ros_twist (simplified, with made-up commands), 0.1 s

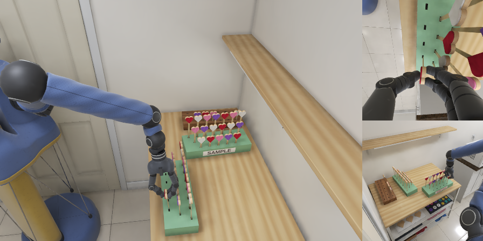R 54 -940 185, -17 -23 -96, 57 -81 10, 8, tips 0 -16 176, 15 15 178, -15 14 178. Base. Camera -531 -1324 1119, 70 37 -61, 47 -88 0

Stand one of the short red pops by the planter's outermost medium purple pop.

twist: {linear: {x: -0.014, y: -0.015, z: -0.033}, angular: {x: 0.00, y: 0.00, z: 0.00}}
gripper: {position: 0.000}
thumb: {thumb_x: 0.000, thumb_y: 0.000, thumb_z: 0.000}
index: {index_x: 0.000, index_y: 0.000, index_z: 0.000}
middle: {middle_x: 0.000, middle_y: 0.000, middle_z: 0.000}
cmd_vel: {linear: {x: 0.000, y: 0.000}, angular: {z: 0.00}}
